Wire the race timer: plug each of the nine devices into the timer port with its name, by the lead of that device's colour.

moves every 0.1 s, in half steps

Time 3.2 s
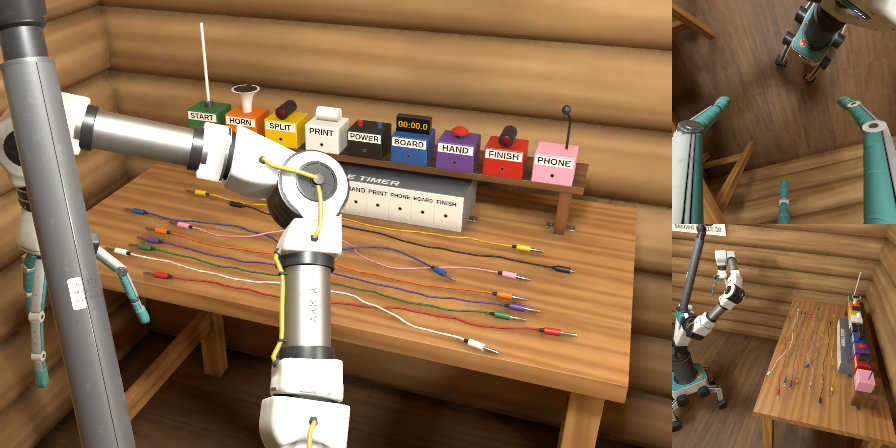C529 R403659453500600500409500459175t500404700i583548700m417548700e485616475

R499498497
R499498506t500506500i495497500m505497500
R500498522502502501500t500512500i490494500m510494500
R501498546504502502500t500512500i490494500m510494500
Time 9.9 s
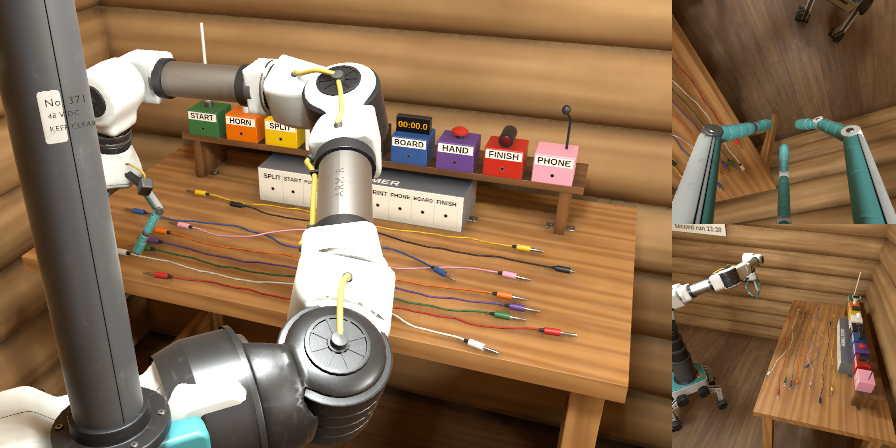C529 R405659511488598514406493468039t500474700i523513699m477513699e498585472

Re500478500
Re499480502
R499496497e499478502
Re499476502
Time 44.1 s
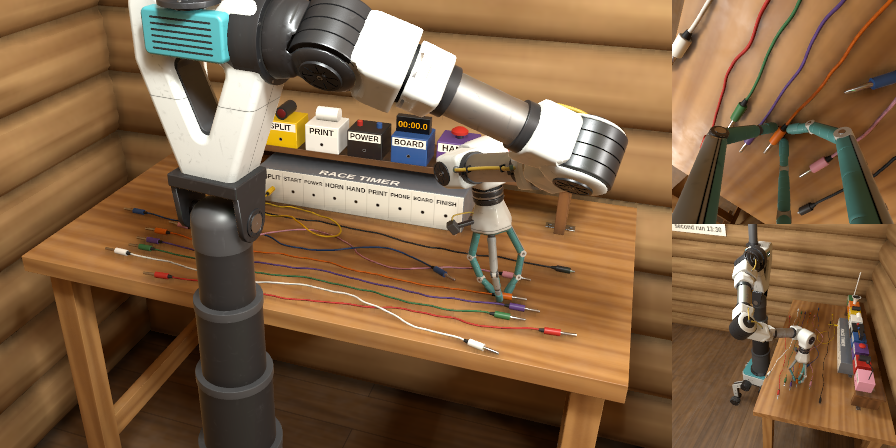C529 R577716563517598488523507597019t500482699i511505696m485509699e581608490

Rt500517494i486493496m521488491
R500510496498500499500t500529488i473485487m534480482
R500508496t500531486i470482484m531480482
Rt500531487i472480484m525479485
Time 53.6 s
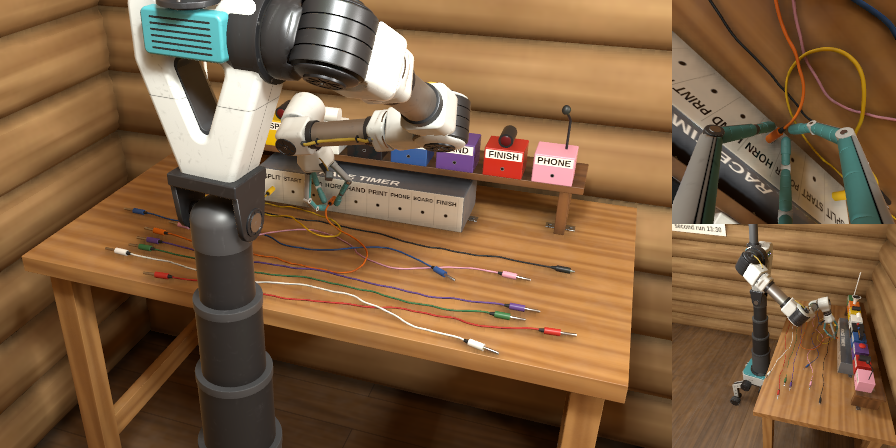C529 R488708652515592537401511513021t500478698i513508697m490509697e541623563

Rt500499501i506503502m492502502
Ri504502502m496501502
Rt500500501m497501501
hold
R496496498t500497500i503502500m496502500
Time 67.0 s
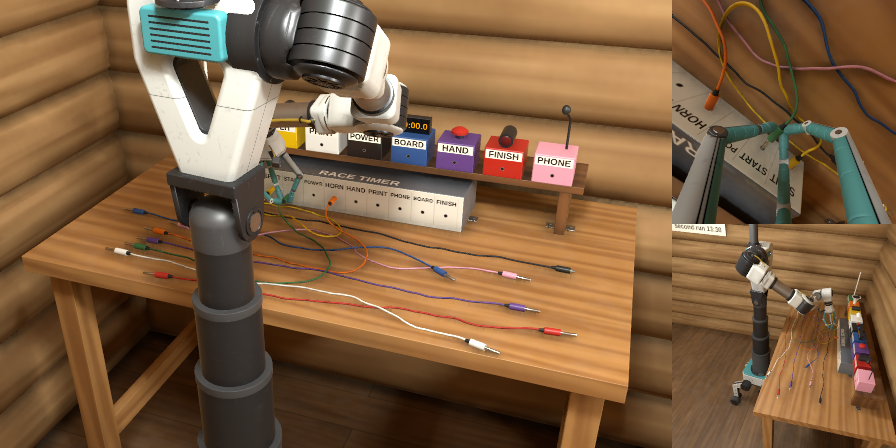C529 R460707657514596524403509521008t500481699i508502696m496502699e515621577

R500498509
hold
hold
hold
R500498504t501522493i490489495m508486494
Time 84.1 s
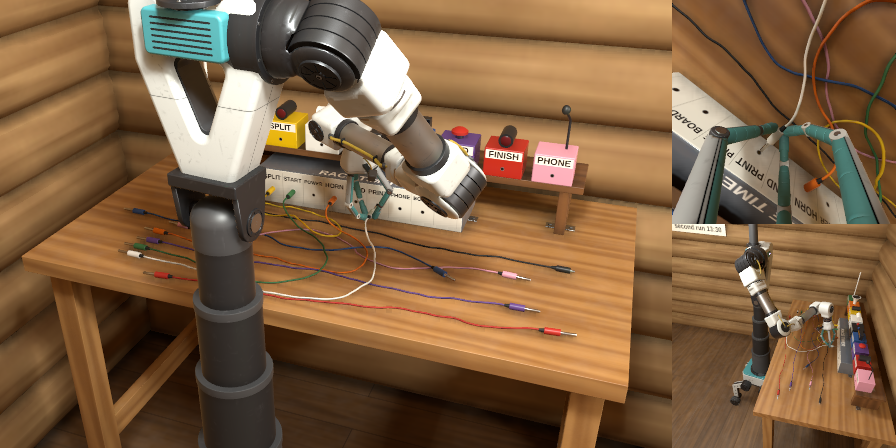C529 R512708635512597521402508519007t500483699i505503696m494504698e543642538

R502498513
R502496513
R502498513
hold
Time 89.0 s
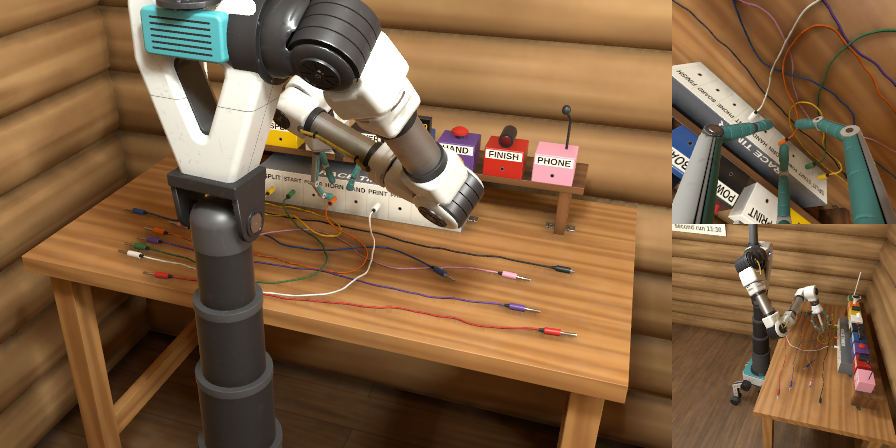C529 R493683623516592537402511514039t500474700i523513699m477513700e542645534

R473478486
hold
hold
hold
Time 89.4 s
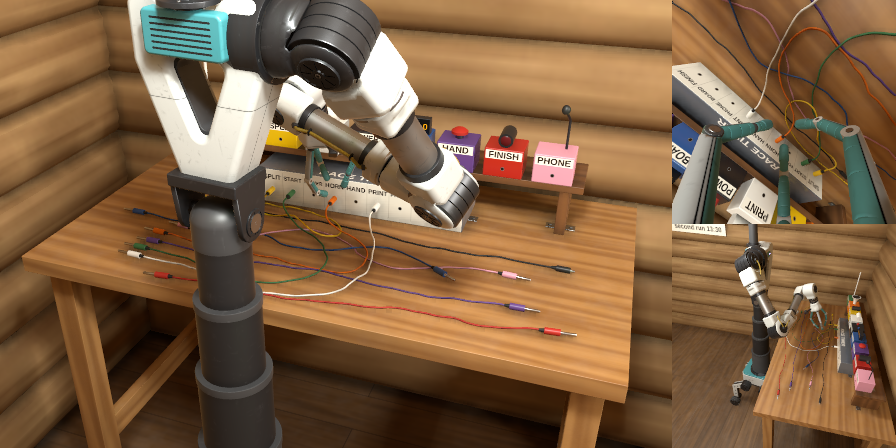C529 R491682622516592537402511514039t500474700i523513699m477513700e540646535

B500501500
B499506500
B497516500
B494528500
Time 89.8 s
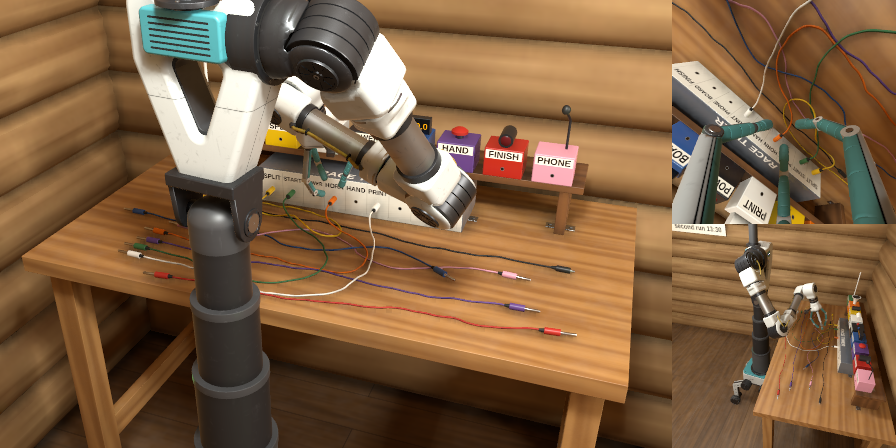C529 R488682623515592537402510514039t500474700i523513699m477513700e537646536

B492540500
B490549500
B489556500
B487561500
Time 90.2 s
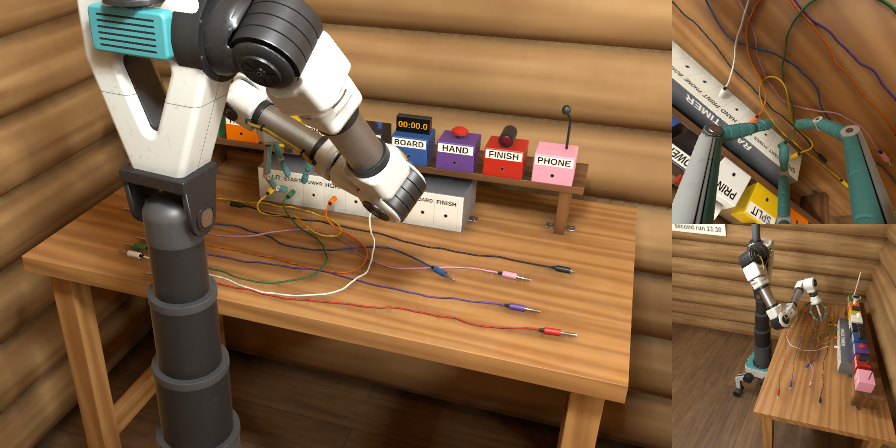C529 R465681629516592537402511514039t500474700i523513699m477513700e516646543

B487563500
B487564500
B487562500
B487559500
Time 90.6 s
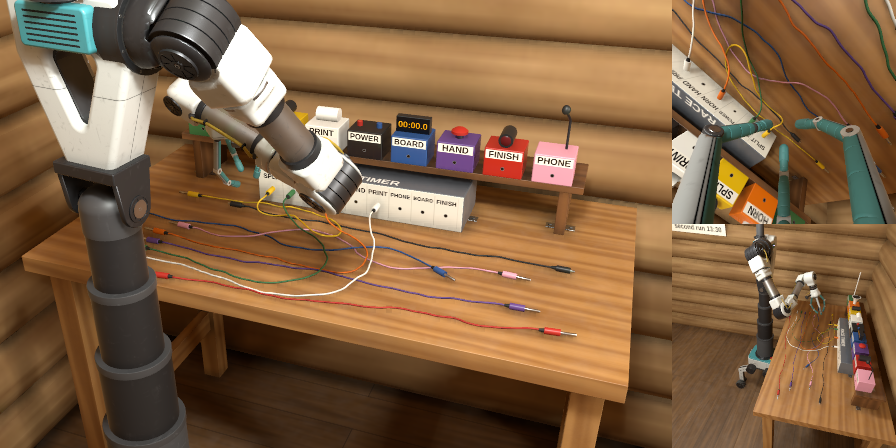C529 R438682636516592536402511514039t500474700i523513699m477513700e490646549

B488554500
B490547500
B492537500
B495527500
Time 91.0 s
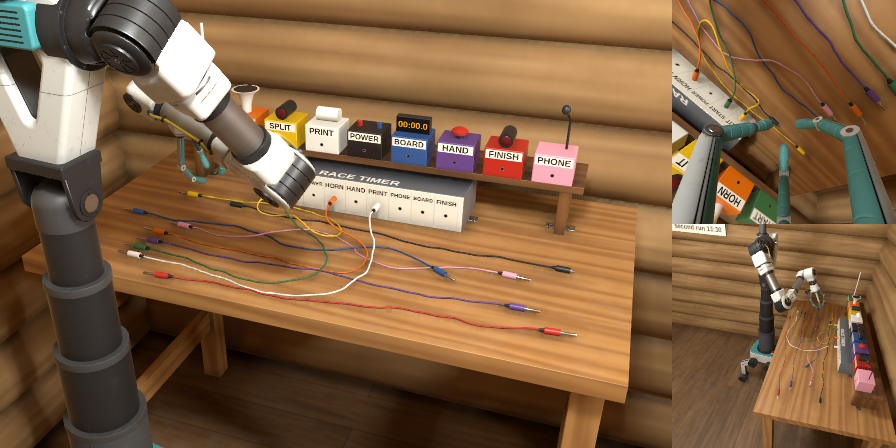C529 R419682641516592536402512514039t500474700i523513699m477513700e470646553

B497516500
hold
hold
hold
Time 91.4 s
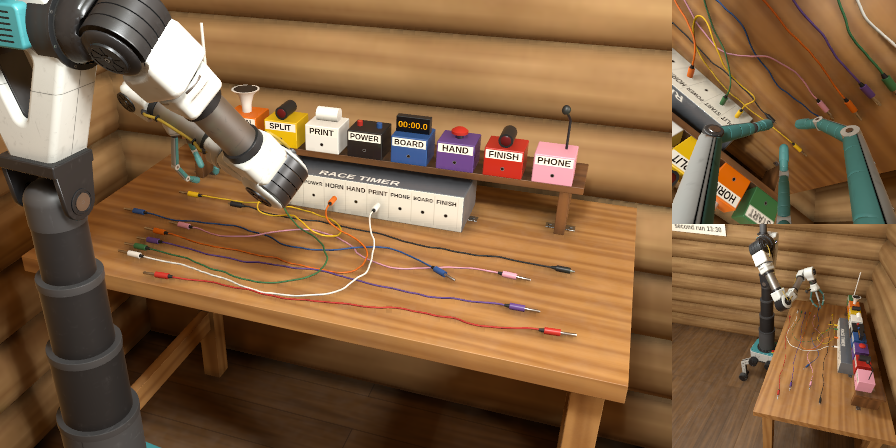C529 R417682641516592537402511514039t500474700i523513699m477513700e467646554

hold
hold
R493498501
hold
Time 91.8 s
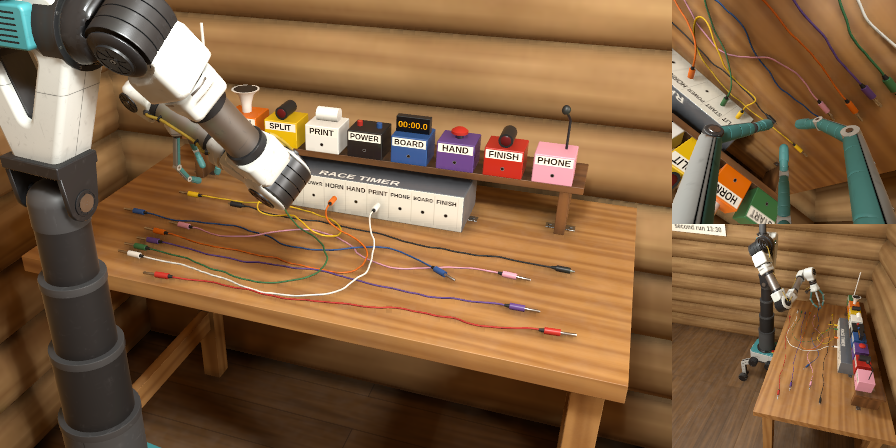C529 R417682641516592537402511514039t500474700i523513699m477513700e466646554

hold
hold
hold
R503504511
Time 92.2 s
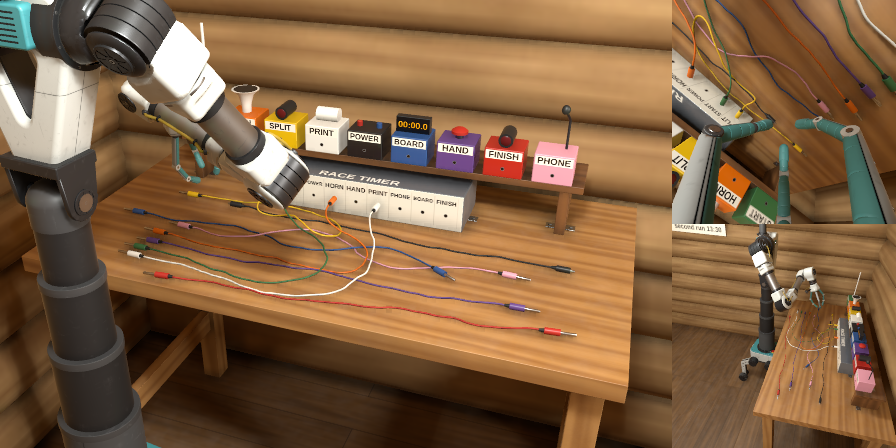C529 R417682642516592537402511514039t500474700i523513699m477513700e466646555

R511512522500498500500
R517518532498488499500
R519522533496476498500
R518520530496466498500
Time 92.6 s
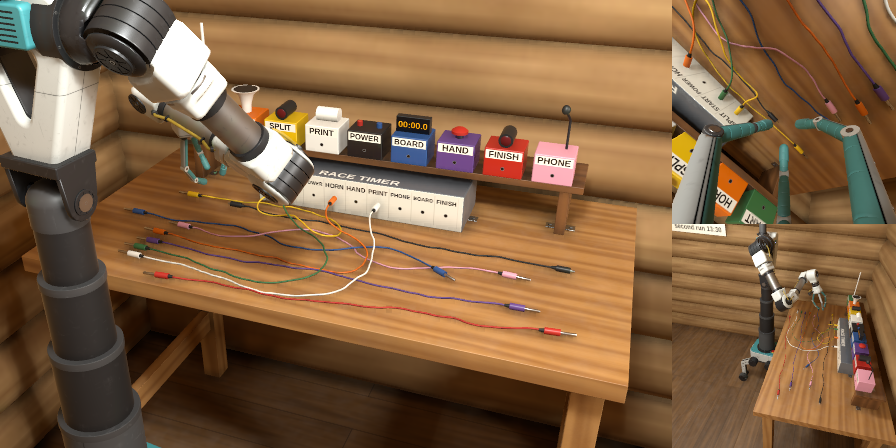C529 R420685647513592537401512505039t500474700i523513699m477513700e468644555

R517518524496460498500
R516516522496458498500
R514516521495456497500
R513516523495456497500
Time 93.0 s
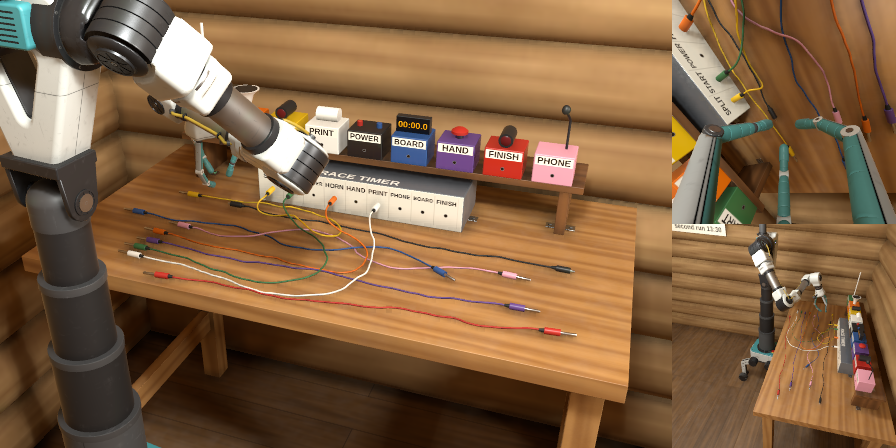C529 R423689651505593536403513479039t500474700i523513699m477513700e475639555

R513514523495456497500
R513516523495456497500
R513516523495456497500
R513518523495456497500
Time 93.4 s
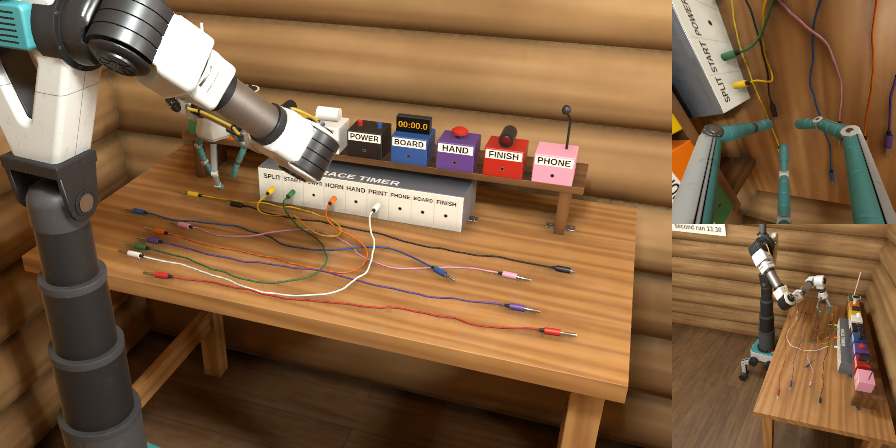C529 R425692655497594533412514454039t500474700i523513699m477513700e480634557

R511516522495456497500
R509516521495456497500
R511518522495456497500
R511518522495456497500
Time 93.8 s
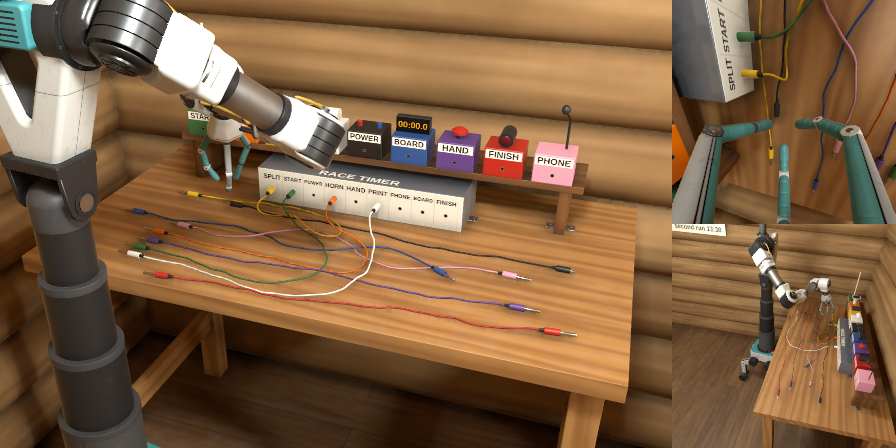C529 R427696659491595528428513432039t500474700i523513699m477513700e482629560

R510520519495456497500
R509520521496456498500
R509520518495456497500
R508520520495456497500
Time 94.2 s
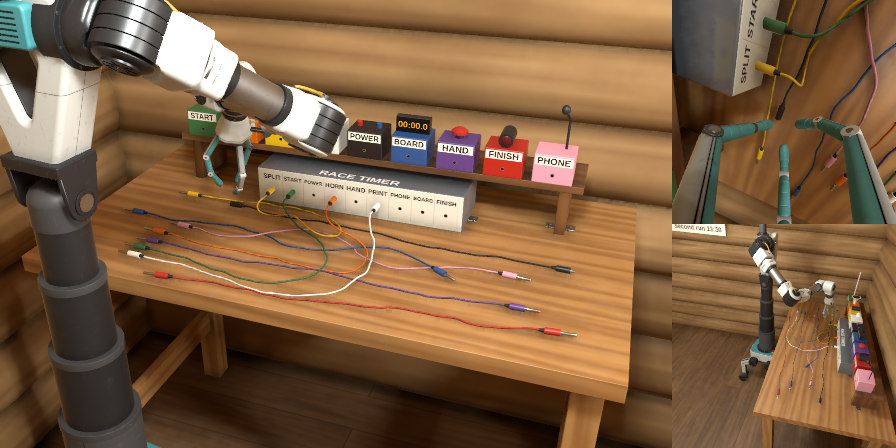C529 R429700662485597522450511414039t500474700i523513699m477513700e483625565

R509522518495456497500
R509522518495456497500
R509524518495458497500
R507526517497462496500
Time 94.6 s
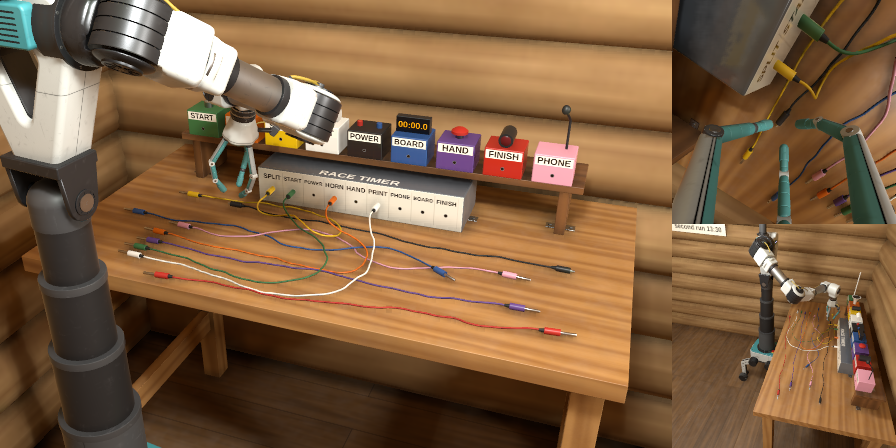C529 R431704665482597514474509404039t500474700i523513699m477513700e481621571

R508528515497470496500
R503520511499482497500
hold
R497502501500498500500
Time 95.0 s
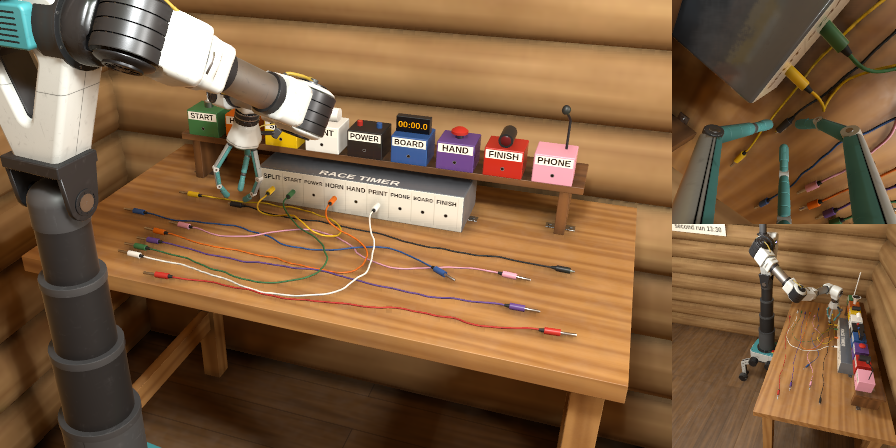C529 R431708667482598511485508402039t500474700i523513699m477513700e478621574

R498498499
hold
R498498499t500504500i498499500m503499500
R499508497500504500500t500506500i496498500m505497500
R499518497500510500500t500506500i496498500
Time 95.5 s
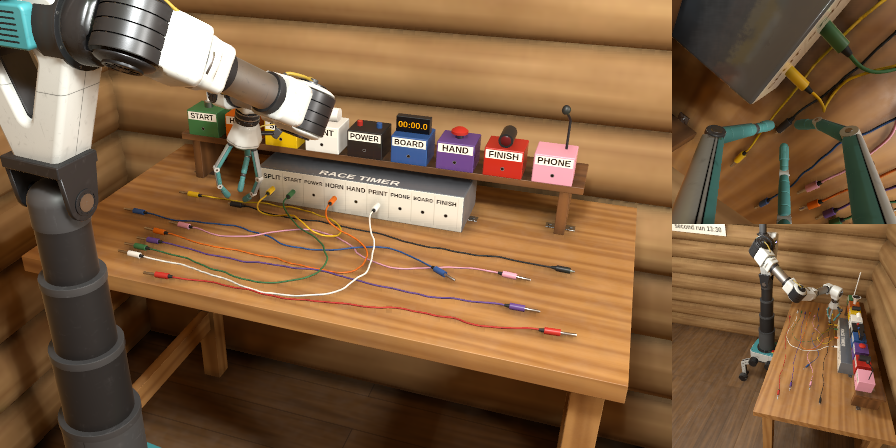C529 R432708667481598511484508402034t500478700i521512699m480512700e478621574

R500528496500516500500i496498500m503498500
R497530496500516500500t500508497i491495497m509495497
R499530497501512498500t500500499i498499500m501500500
R498526499t500498501
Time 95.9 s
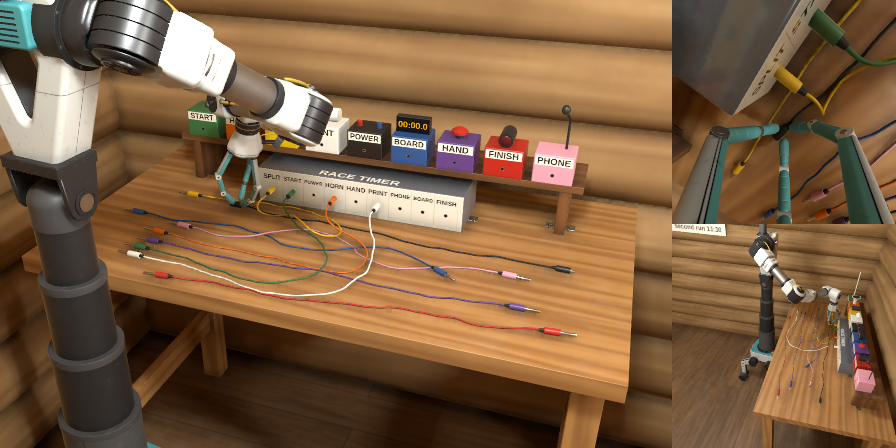C529 R432714666482598513476508403018t500485698i514508698m487508698e477624573

R499522497
R498516499500502500500i502501501
Ri504501502
Rt500506500i501499503m504497500
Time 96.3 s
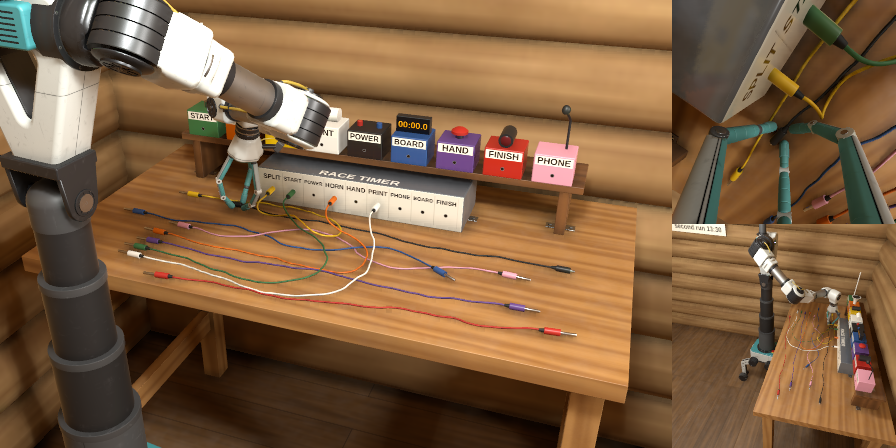C529 R433716666483598513474508404023t500481700i512508696m484510699e476624573

hold
Rt500506499m504497500
Rt500502500i505502503m501499500
Rt500513495i492494497m515491493
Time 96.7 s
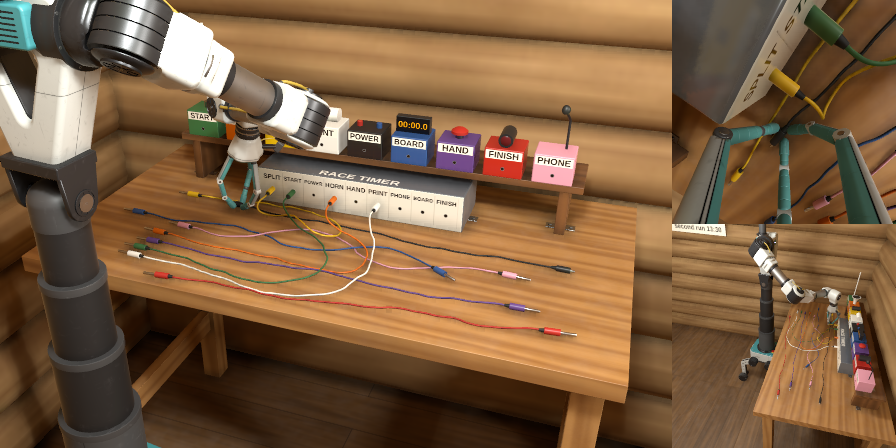C529 R432716666483598513474509404015t500485700i509507697m487508700e476625573

Rt500525490i478486490m530482485
Rt500534484i467480481m537477478
Ri470479483m528477483
Rt500531486i471479483m525476484
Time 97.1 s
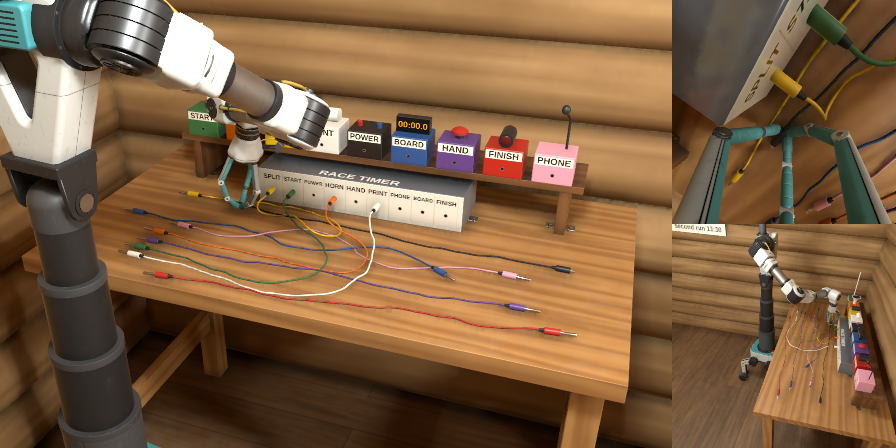C529 R432716667483598514474509404006t500488698i505506696m497508696e476625573

Rm524475485
hold
Ri472479483m524474484
hold
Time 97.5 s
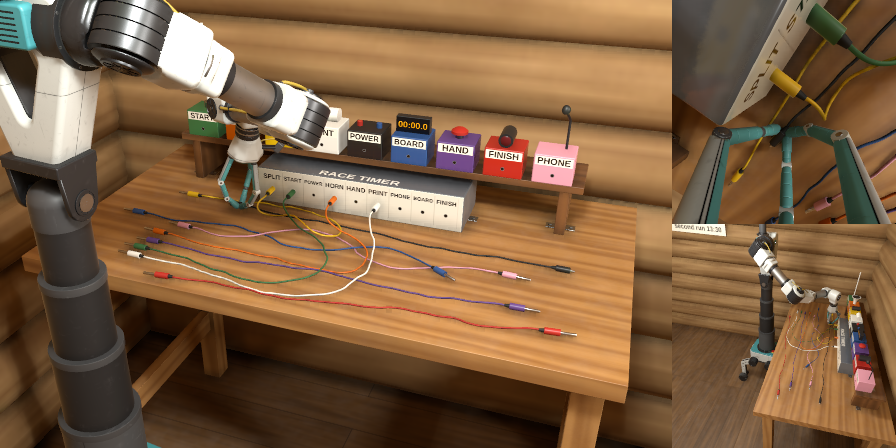C529 R432716667483598514474509404006t500487698i505506696m496507696e476625573

Ri473478483m523473484
R496500495t500528488i477480486m519475487
R496484495t500526490i480482488m516477489
R496466495497506501500t500525491i482483490m514478491
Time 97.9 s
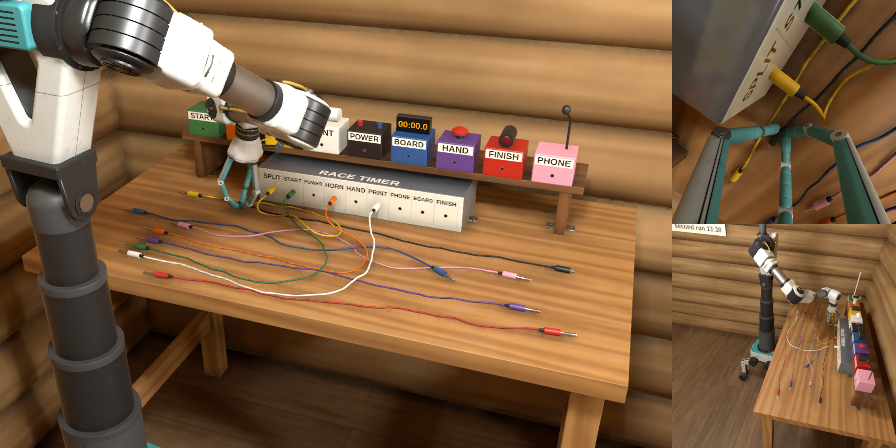C529 R432716666483598513474508404006t500486698i505505695m495506696e476625573

R499444497500520500500t501522493i487486493m509481494
R504434493500532500500t501517494i494490496m502485497
R508434489500540500500i496491497m503486497
R516438486500542500500i497491497m503487497
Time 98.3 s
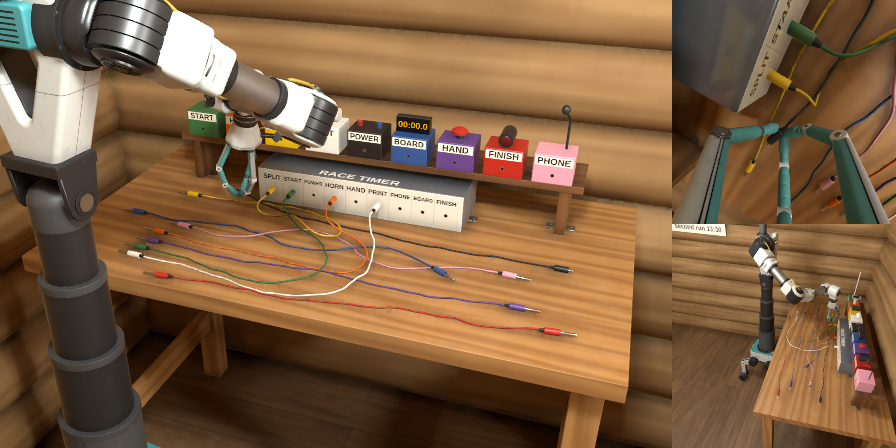C529 R433706666485598516459508409007t500485699i504504695m493504697e480623570

R524446481500544500500
R531454476500544500500
R538464470500544500500t501519493i498490497m503488497
R545474467500544500500t501520493i497489497
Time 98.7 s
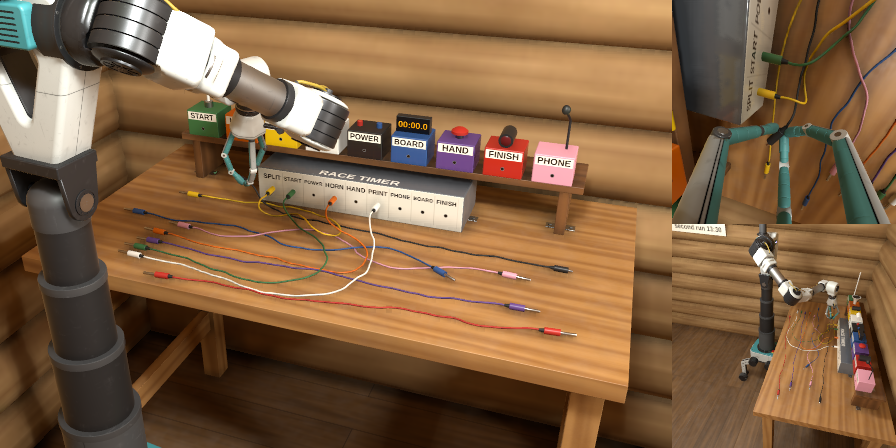C529 R439698662490598519436508423007t500485699i504504696m493504698e485622565

R545482465500544500500t501522492i494487495m506486495
R546490463500544500500t501524491i492485494m508484494
R548492464500544500500i491484493m509483494
R548496464500544500500m508483494
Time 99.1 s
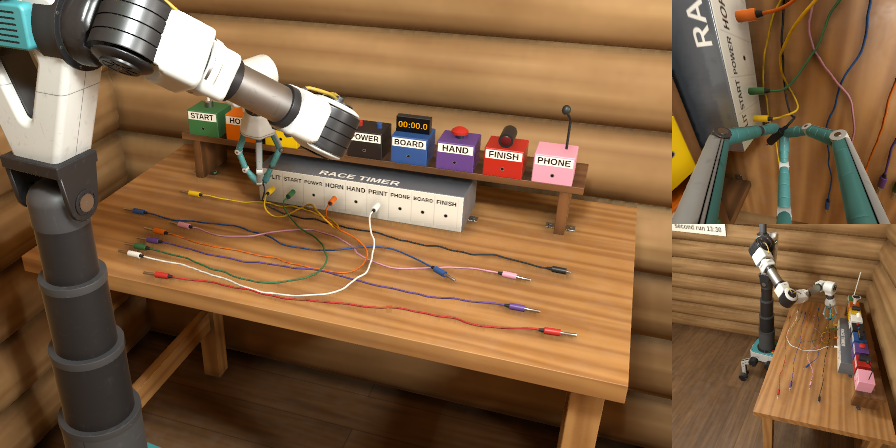C529 R448695656495597522418508444007t500485699i504504695m493504697e489623557

R549498467500544500500t500517494i499489498m501490498
R549500467501544498500i500490498
R549502467501544498500
R550504470501544498500t500520493i499489497
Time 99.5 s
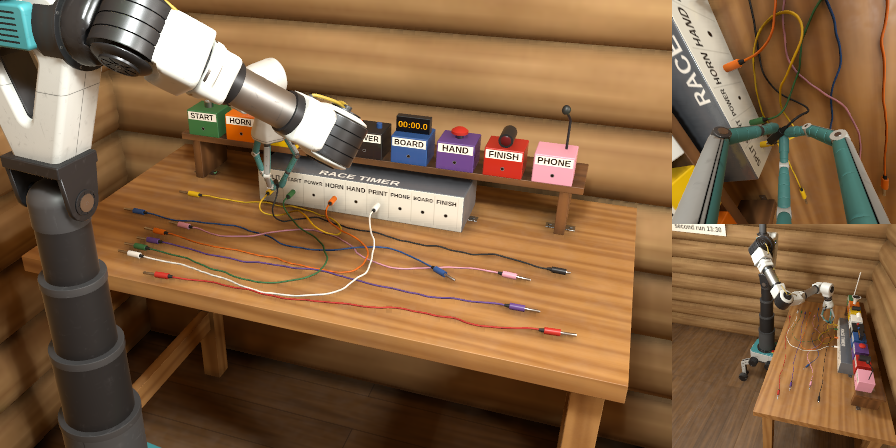C529 R458696650501597523406509468008t500485699i504504696m492504697e492624549

R551508475500544500500
R551516484500544500500
R548524494500544500500
R542534506501544498500
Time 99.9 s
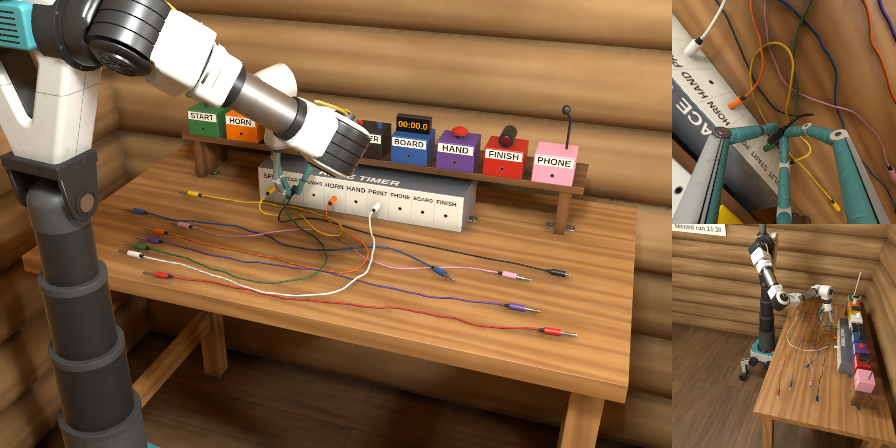C529 R468698647507597522401508494007t500485699i504504696m492505697e493626545

R533540519501542498500
R524540528503536499500
R516536529502524501500
R508526523
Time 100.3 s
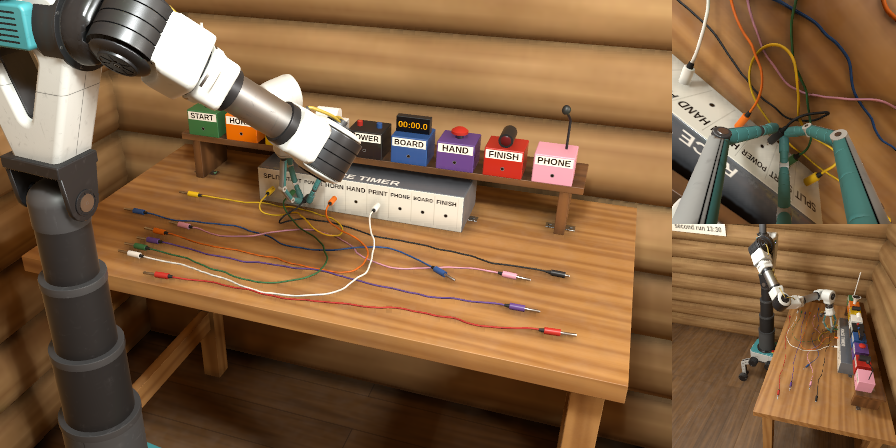C529 R473706651512597520402508517007t500485699i504504696m492505697e488630548

R504514514
R500502504501500498500
R498498499
hold
